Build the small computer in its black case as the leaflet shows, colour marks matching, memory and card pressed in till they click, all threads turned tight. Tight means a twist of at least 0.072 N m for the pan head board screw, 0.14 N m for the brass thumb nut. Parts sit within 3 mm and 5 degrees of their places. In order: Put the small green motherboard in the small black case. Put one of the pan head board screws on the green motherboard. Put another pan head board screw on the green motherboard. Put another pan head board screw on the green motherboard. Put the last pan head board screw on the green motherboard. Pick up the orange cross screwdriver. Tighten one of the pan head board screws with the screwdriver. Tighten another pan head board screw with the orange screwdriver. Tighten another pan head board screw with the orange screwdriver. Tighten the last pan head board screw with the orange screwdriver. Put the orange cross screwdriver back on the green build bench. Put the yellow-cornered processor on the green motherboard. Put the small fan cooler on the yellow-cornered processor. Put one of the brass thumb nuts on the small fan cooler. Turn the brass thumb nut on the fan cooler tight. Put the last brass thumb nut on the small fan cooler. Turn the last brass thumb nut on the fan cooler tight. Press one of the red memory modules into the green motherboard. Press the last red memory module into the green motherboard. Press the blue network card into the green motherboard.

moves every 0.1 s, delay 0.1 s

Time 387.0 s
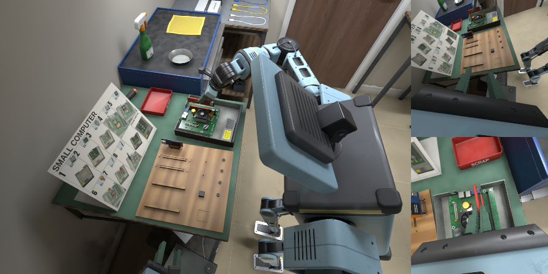C554 R496701451450586512524500597005e593653480 L480661280501557582582547466036e546650200

R502522505
R500513500
hold
hold
hold
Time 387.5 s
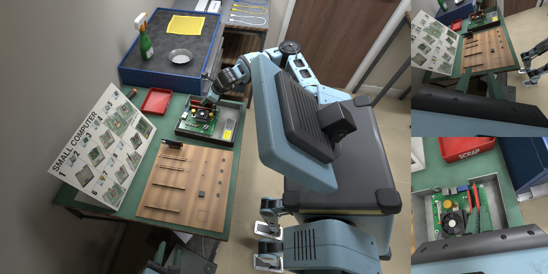C554 R498709454450586513524499597005e594655480 L480661280501557582582547466036e546650200

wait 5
R502500500499501499500
R503500500499501498500
R502501500499501499500
R500502500
R500503500
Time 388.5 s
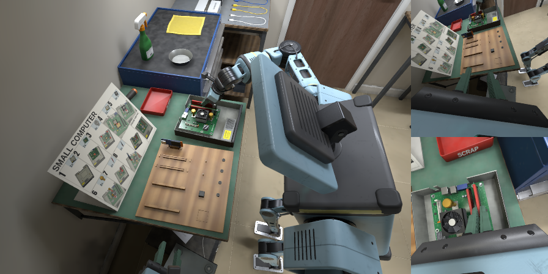C554 R498710454452587513526500597005e594655480 L480661280501557582582547466036e546650200

R500504500
R500505500
R500505500
R500504500
R500505500
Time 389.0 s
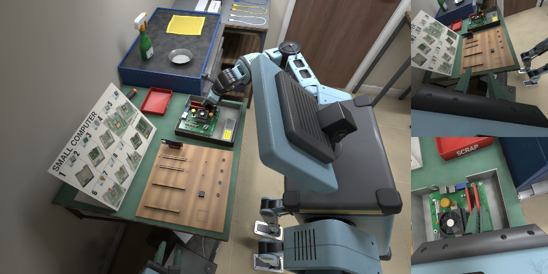C554 R498711454451586513526500597005e594656480 L480661280501557582582547466036e546650200

R500505500500500499500
R500505500
hold
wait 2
R501505501
R501507501
